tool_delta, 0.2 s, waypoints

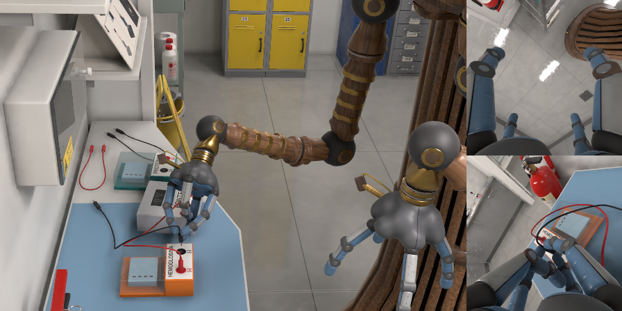R -97 1000 1296, -24 55 -80, 15 83 53, 0, tips 0 35 121, 10 0 178, 0 39 179, -10 0 178. L 317 810 928, -10 99 3, 2 -2 100, 195, tips 0 110 179, 110 0 179, 0 -110 179, -110 0 179. Base. Camera 1127, 2 52 86, 100 -3 0

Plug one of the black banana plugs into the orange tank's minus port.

R499501508500500500500t500500500i487500492m500500500r513500492 L500500500500500500500 B500500500
